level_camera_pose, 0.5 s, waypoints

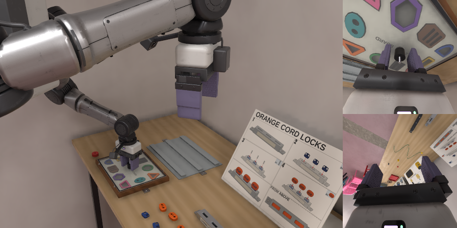R 43 220 549, 0 100 0, 36 0 93, 94. L -184 739 1166, 0 100 0, -79 0 61, 42. Base. Camera 778, -1 41 91, 100 2 0
R511555387500600500536500593094 L454685541500600500421500561042 B500500500

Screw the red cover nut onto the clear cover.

L454680542500600500421499561045
